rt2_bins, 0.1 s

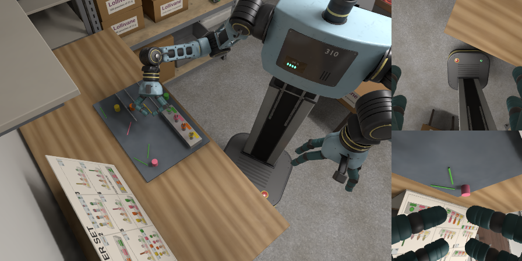R 383 -433 118, 65 33 -69, -42 90 4, 16, tips 19 -16 109, 19 16 109, -19 16 109, -19 -16 109. L 434 126 371, 0 0 -100, 0 -100 0, 112, tips 19 66 131, 19 -66 131, -19 -66 131, -19 66 131. Base. Camera 830 -38 965, -48 -22 -85, -48 88 4

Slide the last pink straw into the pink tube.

0 134 130 126 130 130 132 219 128 128 128 128 128 128 128 128 128 128 128 128 128 128 128 128 128 128 0 128 128 128 128 128 128 128 128 128 128 128 128 128 128 128
